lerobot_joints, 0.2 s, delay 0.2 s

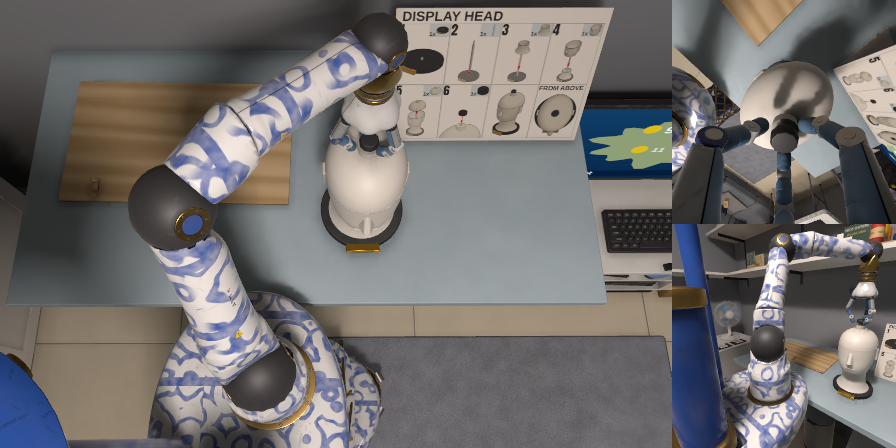R joints 144 -28 98 95 27 83 21, 434 -166 328, -1 0 -100, 35 -94 -1, 40, tips 0 -28 146, 24 14 147, -24 14 146. Torso joints 571. Base. Camera -29 -116 1213, 33 0 -94, 1 -100 0
{"j1.pos": 143.7, "j2.pos": -27.6, "j3.pos": 97.8, "j4.pos": 94.6, "j5.pos": 27.2, "j6.pos": 83.0, "j7.pos": 21.0, "grip.pos": 28, "thumb_x.pos": 0.0, "thumb_y.pos": -28.0, "thumb_z.pos": 146.3, "index_x.pos": 24.3, "index_y.pos": 13.7, "index_z.pos": 147.0, "middle_x.pos": -24.1, "middle_y.pos": 13.9, "middle_z.pos": 146.5, "t1.pos": 571.0, "forward.pos": 0.0, "left.pos": 0.0, "turn_left.pos": 0.0}

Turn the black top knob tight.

{"j1.pos": 147.6, "j2.pos": -20.3, "j3.pos": 108.6, "j4.pos": 94.7, "j5.pos": 19.1, "j6.pos": 79.7, "j7.pos": -19.1, "grip.pos": 28, "thumb_x.pos": 0.0, "thumb_y.pos": -27.3, "thumb_z.pos": 146.4, "index_x.pos": 24.7, "index_y.pos": 14.0, "index_z.pos": 147.0, "middle_x.pos": -24.3, "middle_y.pos": 13.9, "middle_z.pos": 146.4, "t1.pos": 571.0, "forward.pos": 0.0, "left.pos": 0.0, "turn_left.pos": 0.0}
